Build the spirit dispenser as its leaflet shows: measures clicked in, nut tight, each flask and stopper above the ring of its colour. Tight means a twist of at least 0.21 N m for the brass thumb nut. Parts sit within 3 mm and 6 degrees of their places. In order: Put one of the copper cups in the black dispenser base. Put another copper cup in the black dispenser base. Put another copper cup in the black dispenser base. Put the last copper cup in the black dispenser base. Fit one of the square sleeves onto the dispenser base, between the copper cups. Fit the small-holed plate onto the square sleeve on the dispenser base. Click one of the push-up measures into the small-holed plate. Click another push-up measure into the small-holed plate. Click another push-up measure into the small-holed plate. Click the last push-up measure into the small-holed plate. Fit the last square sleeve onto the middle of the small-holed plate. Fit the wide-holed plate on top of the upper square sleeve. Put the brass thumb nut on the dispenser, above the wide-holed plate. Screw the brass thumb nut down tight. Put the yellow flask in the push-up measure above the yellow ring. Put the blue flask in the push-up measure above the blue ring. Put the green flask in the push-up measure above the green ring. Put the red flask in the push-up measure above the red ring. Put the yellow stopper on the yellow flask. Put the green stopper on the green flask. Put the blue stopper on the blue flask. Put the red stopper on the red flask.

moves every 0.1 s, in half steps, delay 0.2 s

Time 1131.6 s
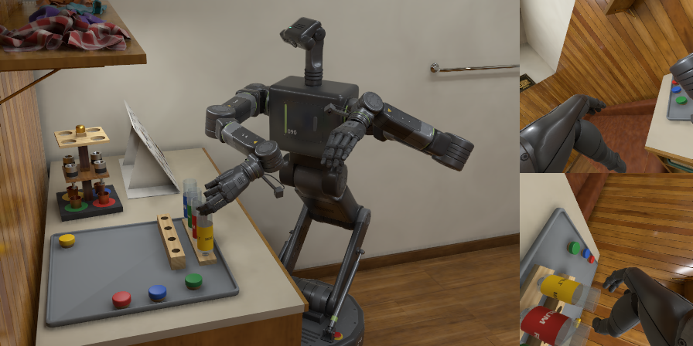C522 R464664598418554518478500402058t515510624i524583625m506584625r490541566l479539560e468630680 L549631592475587457543549575096t515512623i521394624m504394625r487393622l472396602e643635637

R500516504
R500506504
hold
hold
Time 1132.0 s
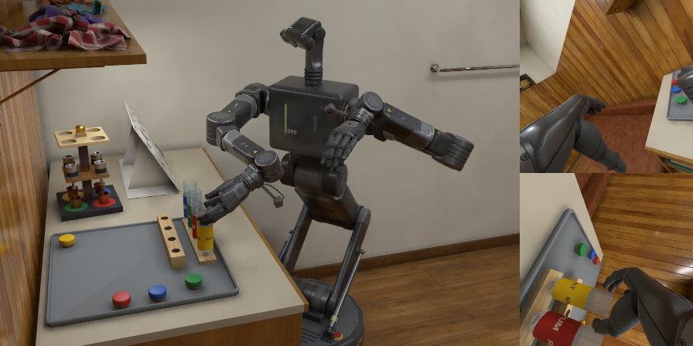C522 R464671598418554518478500402058t515510624i524583625m506583625r490541566l479539560e468634680 L549631592475587457543550575096t515512623i521394624m504394625r487393622l472396602e643635637

hold
Rt500504500i500496500m500496500
Rt500505500i500494500m500495500
Rt500505500m500495500
Rt500504500i500495500m500495500
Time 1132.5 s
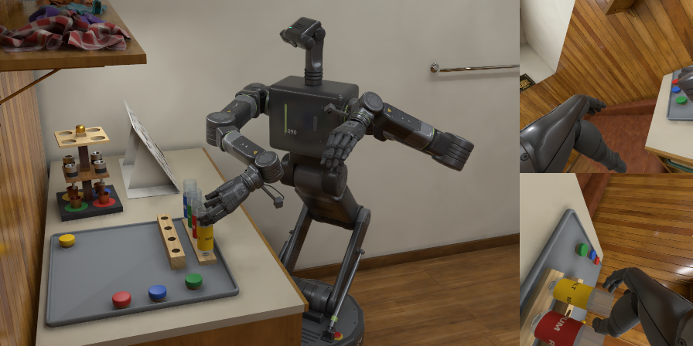C522 R464671598418554518479500402055t515512624i524581625m506581625r490541566l479539560e468634680 L549631592475587457543550575096t515512623i521394624m504394625r487393622l472396602e643635637

Rt500504500i500495500m500495500
Rt500504500m500495500
Rt500504500i500496500m500495500
Rt500501500i499500500m500499500
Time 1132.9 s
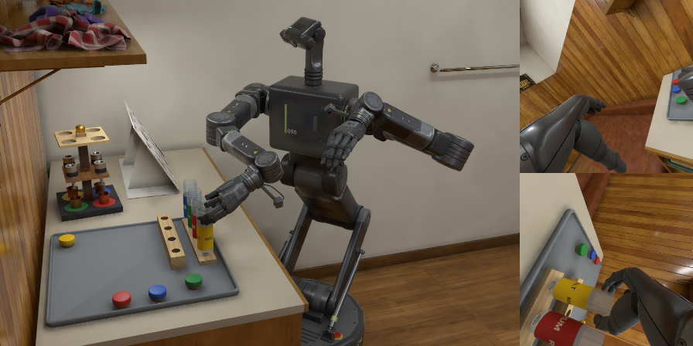C522 R464671598418554518478500402043t515517624i524575625m506575625r490541566l479539560e468634680 L549631592475587457543550575096t515512623i521394624m504394625r487393622l472396602e643635637

Rt500510499i499497500m500496499r500500499l500500499
Rt501518497i499493499m500493498r500500497l501500497
Rt502522495i499490498m500490496
Rr500500497
Rt501522495i499488498m500487496r500500497l501500497
Rm500488497
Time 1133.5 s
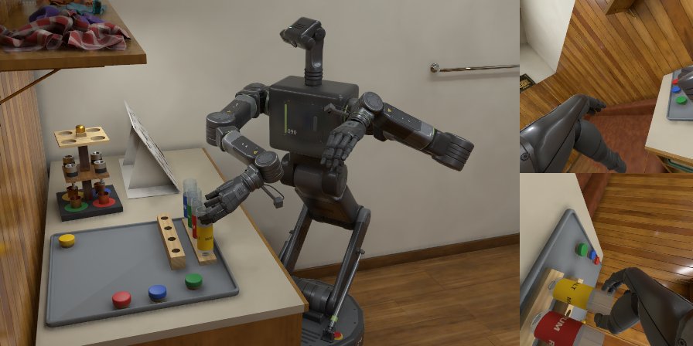C522 R464671598418554518478500402039t515519624i523574625m506574625r490541563l479539557e468634680 L549631592475587457543550575096t515512623i521394624m504394625r487393622l472396602e643635637

Rr500500497
Rr500501497l500500498
R499478502
R498450504
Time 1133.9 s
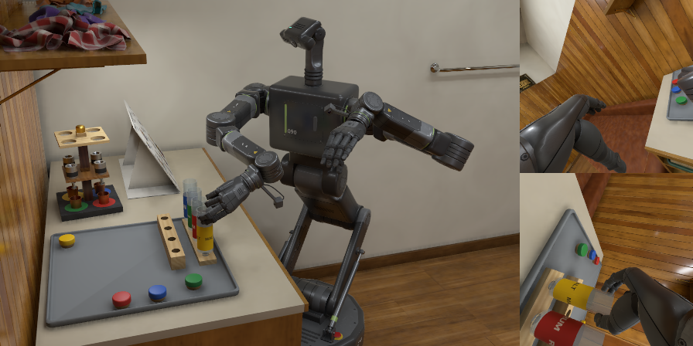C522 R464671598418554518478500402039t515519624i524573625m506573625r490540560l479539555e468634680 L549631592475587457543550575096t515512623i521394624m504394625r487393622l472396602e643635637

R488418501r500501498l500501498
R472402497
R452396492
R436402493r499501499l500501499e484446509
